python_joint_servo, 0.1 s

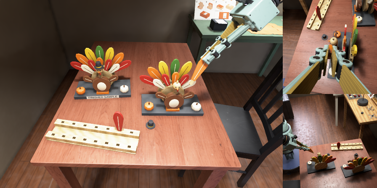R joints 80 24 111 46 61 -108, 348 -596 297, 61 19 -77, 5 -98 -21, 6. Torso joints 6. Base. Camera 608 4 616, 0 -76 -65, -100 -1 2
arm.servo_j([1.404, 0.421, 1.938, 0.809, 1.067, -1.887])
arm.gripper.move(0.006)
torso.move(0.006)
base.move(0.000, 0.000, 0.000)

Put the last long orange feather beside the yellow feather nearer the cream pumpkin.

arm.servo_j([1.512, 0.454, 1.936, 0.903, 1.111, -2.071])
arm.gripper.move(0.000)
